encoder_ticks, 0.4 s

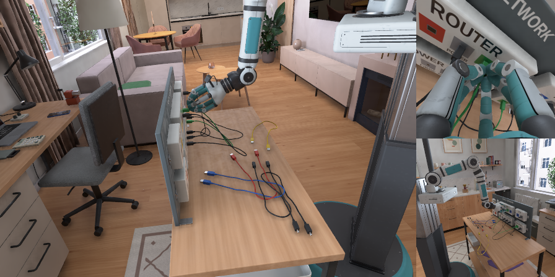R joints -21 65 107 -13 -58 110, 658 282 1032, 77 50 -41, 41 -87 -28, 7, tips 0 -11 146, 11 -4 145, 7 9 145, -7 11 146, -11 -5 146. Torso joints 943. Base. Camera 108 1088 1410, 45 -75 -48, -88 -47 -9
1809,2785,3265,1901,1389,3299,7,0,-11,146,11,-4,145,7,9,145,-7,11,146,-11,-5,146,943,0,0,2048

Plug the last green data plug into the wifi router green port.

1811,2770,3285,1897,1385,3301,24,0,-20,147,20,-6,146,12,16,147,-12,17,147,-19,-7,147,943,0,0,2048
